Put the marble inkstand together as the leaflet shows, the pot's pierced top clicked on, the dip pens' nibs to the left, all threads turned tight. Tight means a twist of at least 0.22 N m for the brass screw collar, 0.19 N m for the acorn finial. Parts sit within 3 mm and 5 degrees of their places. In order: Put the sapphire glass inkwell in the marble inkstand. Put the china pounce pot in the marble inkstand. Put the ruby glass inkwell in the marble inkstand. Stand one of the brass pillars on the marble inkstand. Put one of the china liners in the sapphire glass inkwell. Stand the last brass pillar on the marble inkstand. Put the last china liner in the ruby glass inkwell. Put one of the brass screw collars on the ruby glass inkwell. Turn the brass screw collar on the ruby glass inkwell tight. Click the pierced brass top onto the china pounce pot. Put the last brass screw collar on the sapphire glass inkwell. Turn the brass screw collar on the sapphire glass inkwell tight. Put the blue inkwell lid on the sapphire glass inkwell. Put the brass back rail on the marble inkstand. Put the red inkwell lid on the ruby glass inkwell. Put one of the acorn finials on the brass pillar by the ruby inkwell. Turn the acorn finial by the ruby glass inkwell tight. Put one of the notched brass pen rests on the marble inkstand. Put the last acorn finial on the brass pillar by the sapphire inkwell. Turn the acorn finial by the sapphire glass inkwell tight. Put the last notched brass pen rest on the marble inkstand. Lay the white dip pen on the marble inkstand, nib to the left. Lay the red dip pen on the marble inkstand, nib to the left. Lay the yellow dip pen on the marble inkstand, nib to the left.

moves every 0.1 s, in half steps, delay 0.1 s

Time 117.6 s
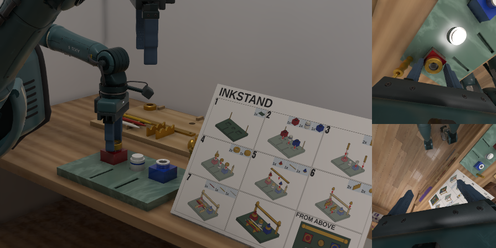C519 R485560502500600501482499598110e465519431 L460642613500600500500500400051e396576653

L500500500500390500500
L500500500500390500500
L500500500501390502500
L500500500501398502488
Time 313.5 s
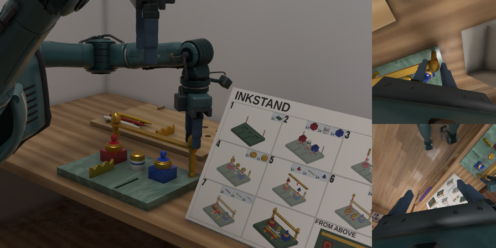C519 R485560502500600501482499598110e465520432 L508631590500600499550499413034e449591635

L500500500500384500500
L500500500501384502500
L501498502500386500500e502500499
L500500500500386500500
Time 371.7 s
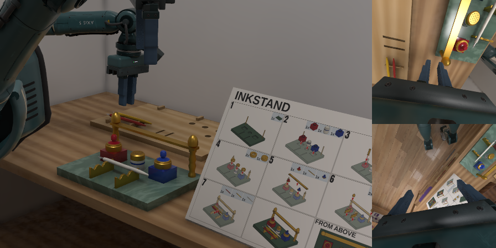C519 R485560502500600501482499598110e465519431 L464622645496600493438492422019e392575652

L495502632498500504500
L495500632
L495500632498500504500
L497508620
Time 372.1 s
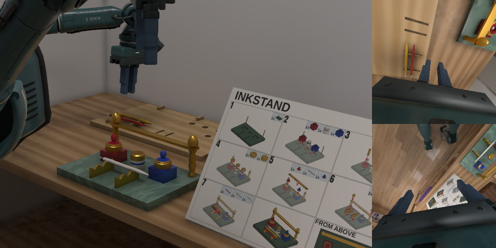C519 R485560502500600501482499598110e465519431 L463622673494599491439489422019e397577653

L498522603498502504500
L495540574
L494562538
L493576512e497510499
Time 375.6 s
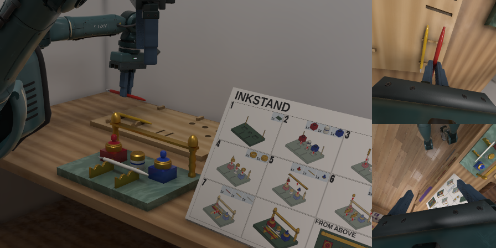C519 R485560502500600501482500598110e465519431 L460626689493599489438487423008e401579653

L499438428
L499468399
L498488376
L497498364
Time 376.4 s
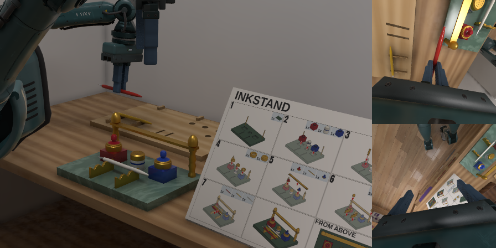C519 R485560502500600501482500598110e465519431 L459617642492599490438487423008e389573652

L499502360
L500500362
L500500362
L499502360e579528502
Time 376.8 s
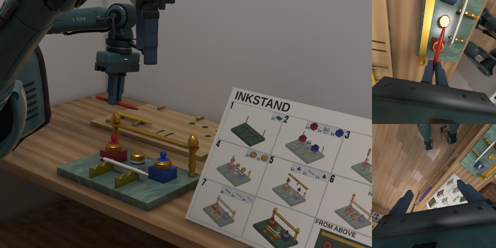C519 R485560502500600500482500598110e465519431 L459617614492599490438487423008e397577653

L497502364e593526495
L496504367e607530487
L499516385e601532482
L499534406
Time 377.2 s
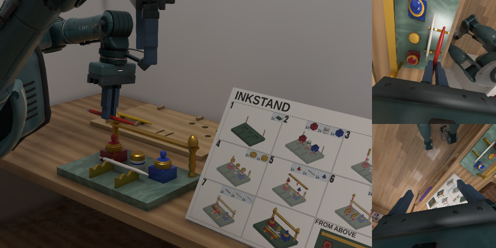C519 R485560502500600501482500598110e465520431 L458619587492599490438487423008e418583651

L499556442
L498576472
L500586490
L501582497
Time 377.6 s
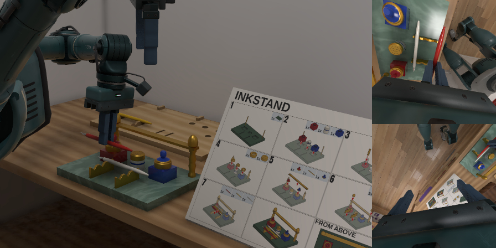C519 R485560502500600501482500598110e465520431 L458633579491599490438486423008e424590648

L500560500
L500538500
L500518500
hold
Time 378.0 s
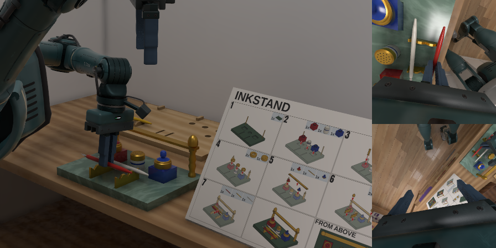C519 R485560502500600501482499598110e465520431 L458643579491599490438486423008e422593648

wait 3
L501502502
L503504501498498501500
L502506499
L502508499
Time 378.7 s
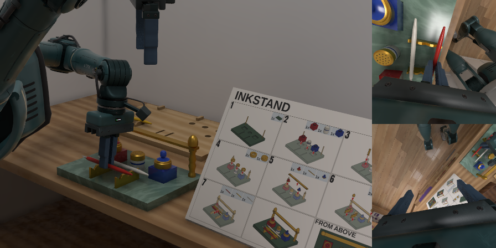C519 R485560502500600501482499598110e465520431 L459643579491599489439486422008e422593648

L502510499
L500510500
L500510500
L500510500
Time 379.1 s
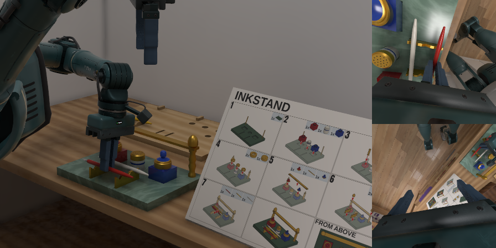C519 R485560502500600501482499598110e465520431 L459645579491599489439486422008e421594648

L500510500
L500508500
L500506500
hold
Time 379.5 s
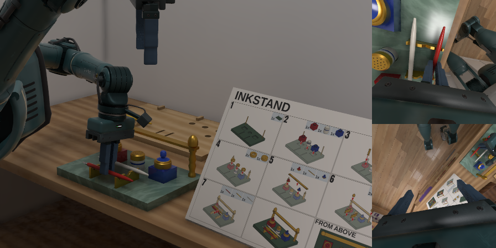C519 R485560502500600501482499598110e465520431 L459647579491599489439486422008e421595648

hold
L500502500500498500510
hold
hold
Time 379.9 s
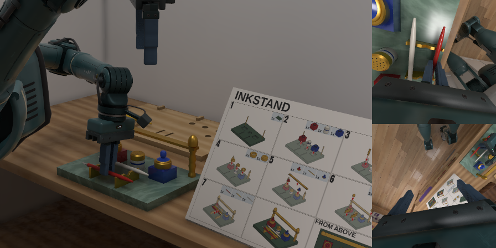C519 R485560502500600501482499598110e465520431 L459647579491599489439486422016e421595648

hold
L500498500
L501494502
L501486502
L501466502
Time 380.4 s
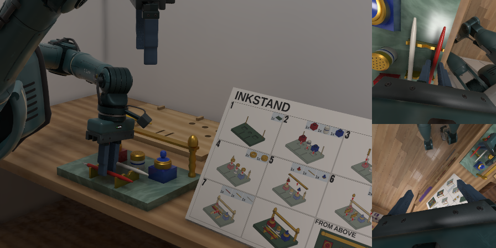C519 R485560502500600501482499598110e465520431 L459647579491599489439486422018e421594648

L501444502
L502418503
L502400506501502502500
L500404522
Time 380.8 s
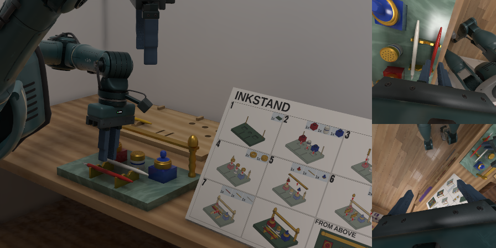C519 R485560502500600501482499598110e465520431 L459633580491599489439486422018e423589648

L503420544502500499500
L504448577
L505474603502500499500
L505492620503500498500
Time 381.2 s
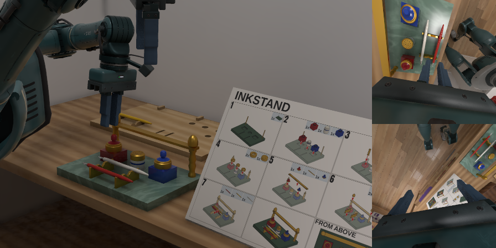C519 R485560502500600501482499598110e465520431 L460618592492599489439487422018e412582652

L506498626505500497500
L506500629
L507502631506500498500
L507502631
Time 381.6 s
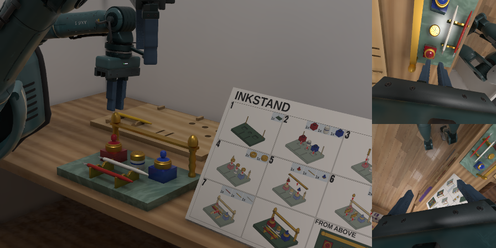C519 R485560502500600501482499598110e465520431 L460618618494599491439489422018e395576653

L506500629505502497500
L505500632505502497500
L507500631505500497500
L509502630505500497500
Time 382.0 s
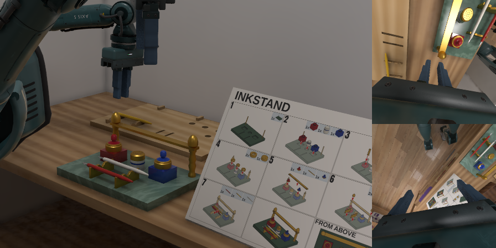C519 R485560502500600501482499598110e465520431 L461618644496600494438492422018e389573652

L509502630505500497500
L509500630505500497500
L507502628505500497500
L508506625507500495500
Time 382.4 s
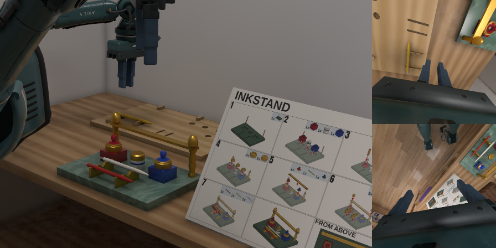C519 R485560502500600501482499598110e465520431 L462618671498600496438496422018e393575652

L508512615e546516503
L506528590504502499500e542514501
L507550563504502499500e532512500
L505572533
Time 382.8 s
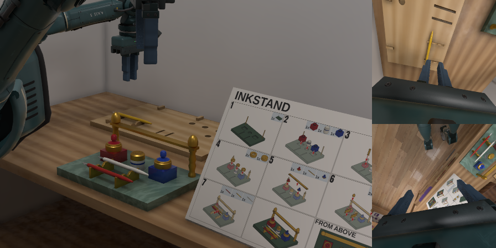C519 R485560502500600501482499598110e465519431 L463622693500600498438498422018e401578653

L503584512
L501586502
L502578499
L502556499
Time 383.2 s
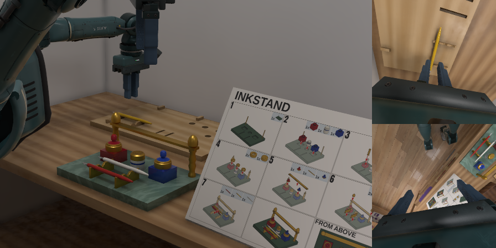C519 R485560502500600501482499598110e465519431 L464638696500600499438499422018e402581653

L502538499
hold
L500506500
hold
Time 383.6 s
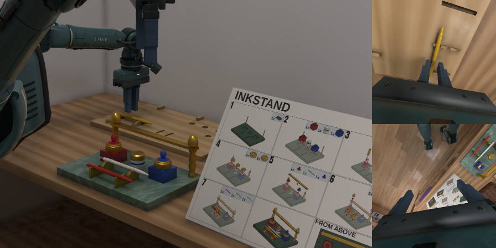C519 R485560502500600501482499598110e465519431 L464645695501600499438500422018e402582653

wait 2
L502508499
L502516499
L502526499
L500528500
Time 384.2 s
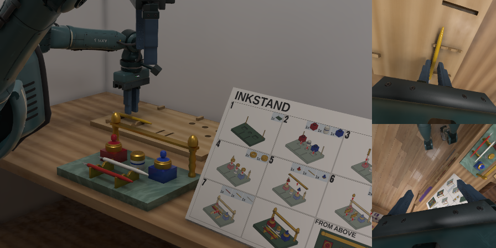C519 R485560502500600501482499598110e465519431 L464647695501600499438500422018e403583652

L500522500
L500514500
hold
hold
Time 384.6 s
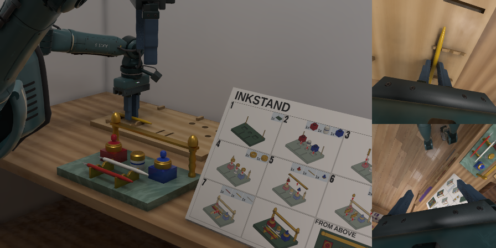C519 R485560502500600501482499598110e465519431 L464652695501600499438500422018e404584652

hold
L500500500500500500482
hold
hold
